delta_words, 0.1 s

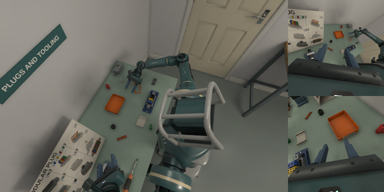R -98 1006 652, -44 65 -62, -80 2 60, 52. L -142 679 83, -27 58 77, 80 -31 52, 55. Base. Camera 1096, 1 86 51, 100 -2 0

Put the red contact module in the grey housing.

R left 50 down 1 away 20 tipaway 1 cw 5 tipright 1 L right 0 B500500500
